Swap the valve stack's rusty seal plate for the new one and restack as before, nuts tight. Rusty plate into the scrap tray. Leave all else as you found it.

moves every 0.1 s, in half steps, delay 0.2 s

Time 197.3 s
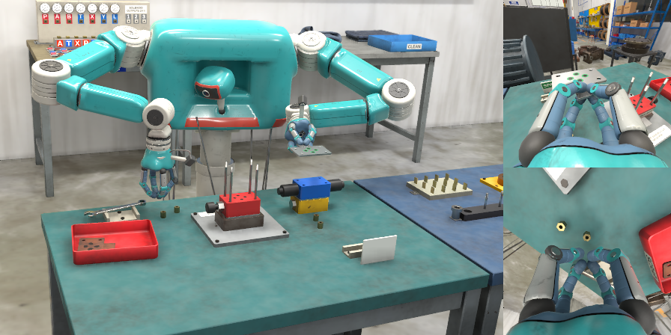C520 R449663638500600500411500454017t500482622i512500621m500513621r487500621e379597654 L539628647499505400429429497002t500508621i509500623m500493622r493500622e610610704

R500496500i502500501 L471496495t501473477m502539458
Rm500501500 L445498490498498499500t501473477m502539458
L419498484t501473477m502539458
R499498502 L401498480499498497500t501473478m502539458
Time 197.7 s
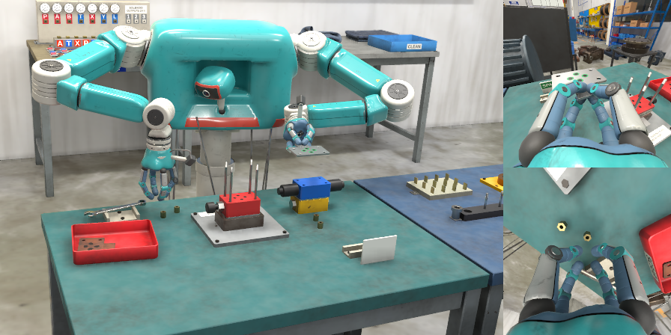C520 R449663638500600500411500454022t500482623i518500623m500517623r483500623e379597654 L535628646499505400429429497002t500508621i509500623m500493622r493500622e605613700

L390498479497498496500t501473478m502539458
L388498480t501473478m502539458e384528445
Re501494498 L392498480498498499500t501473477m502539457e390518457
L407500482t501473477i459500450m502539457
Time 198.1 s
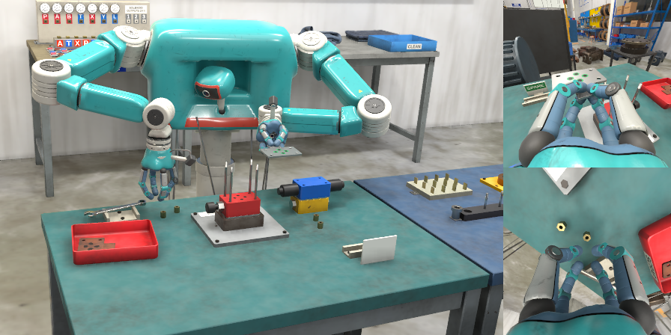C520 R449663638500600500411500454022t500482623i518500623m500517623r483500623e379597654 L514629641501504400429430496002t500508621i509500623m500493622r493500622e582621687

L433506488t501473478m502539458
L461514495498500499500t501473478m502539458
L483518499t501473478m502539458
L495520502t501473478m502539458
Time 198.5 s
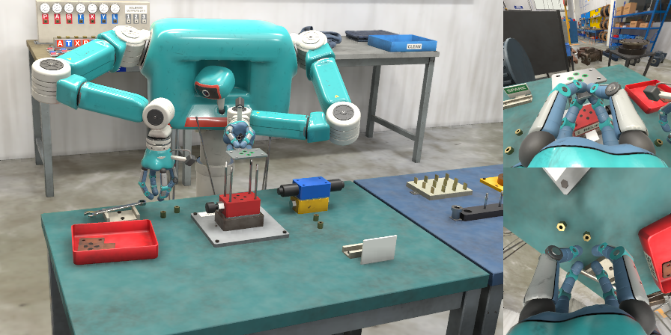C520 R449663638500600500411500454022t500482623i518500623m500517623r483500623e379596653 L497630637503504400428430495002t500508621i509500623m500493622r493500622e566624683

L499518502t501473478m502539458
L501514503t501473478m502539458
L501512503t501473478m503539458
L501516503t501473478i459500452m503539458
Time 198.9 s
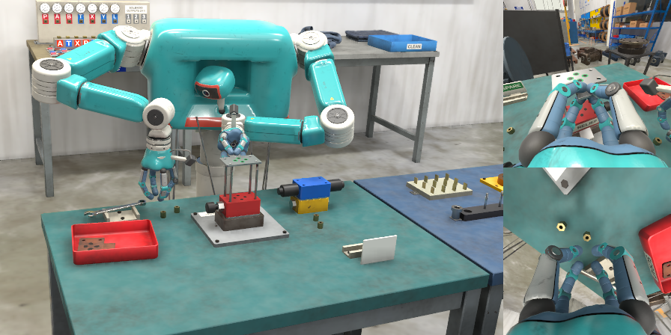C520 R449663638500600500411500454022t500482623i518500623m500517623r483500623e379596653 L495635637502504400428430496002t500508621i509500623m500493622r493500622e566626684

Lt501473478m503539457
Lt501473478i459500451m503539457
Lt502474478m503539458
Lt502474478m503539458
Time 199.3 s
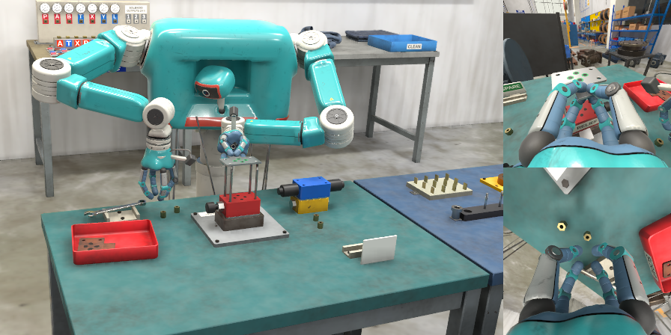C520 R449663638500600500411500454022t500482623i518500623m500517623r483500623e379597653 L495635637503501400428430497001t500507621i509500623m500493622r493500622e565626684

L501510503t502474479m503539458
L501496503t502474479m503539458
L502486501t502474479m503539458
Lt502473479m503539458r537500458
L502494501t502473479m503539458
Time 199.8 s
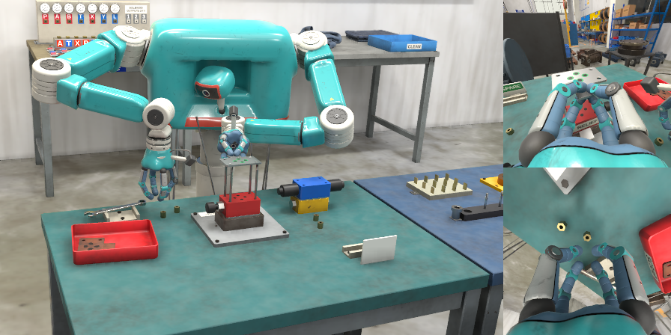C520 R449663638500600500411500454022t500482623i518500623m500517623r483500623e379597653 L495635637502504400428431496002t500508621i509500623m500493622r493500622e566626684

L500504500t502473478m503539458
L500510500t502473478m503539458
L499512502t502473478m503539458
L498514504t502473478m503539458
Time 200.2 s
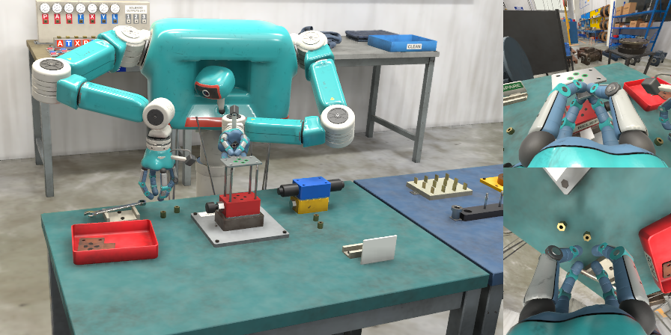C520 R449663638500600500411500454022t500482623i518500623m500517623r483500623e379596653 L496635637503504400428430495002t500508622i509500623m500493622r493500622e566626684

Lt502473478m503539458
Lt502473478m503539458
Lt502473478i459500450m503539458
Lt502473478m503539458
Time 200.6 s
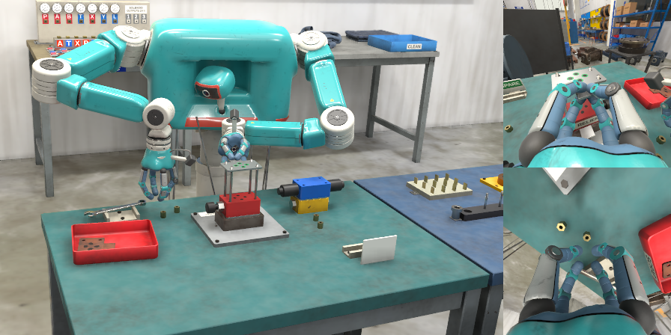C520 R449663638500600500411500454022t500482623i518500623m500517623r483500623e379597653 L496637637503504400428430495002t500508622i509500623m500493622r493500622e566627685

L497504501t502473478m503539458
L499524502t502473478m503539458
L499546502t502473478m503539458
L497564501t502473478m503539458
L498568504t502473478m503539458
L498554504t502473478m503539458
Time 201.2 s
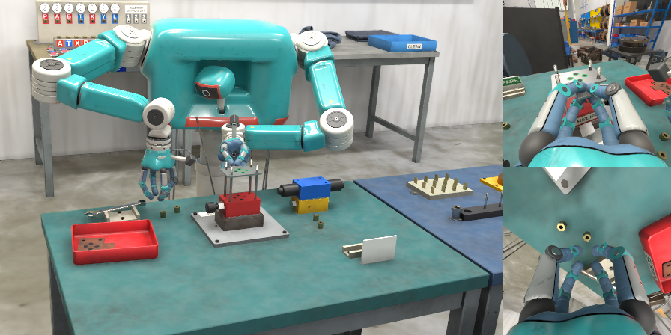C520 R449663638500600500411500454022t500482623i518500623m500517623r483500623e379597653 L496645637503504400428431495002t500508622i509500623m500493622r493500622e565631687

L497538501t502474478m503539458
L497526501t502474478m503539458
L498520504t501481488i467500471m502530476r528500476
Lt500495498i491500495m501508496r508500496
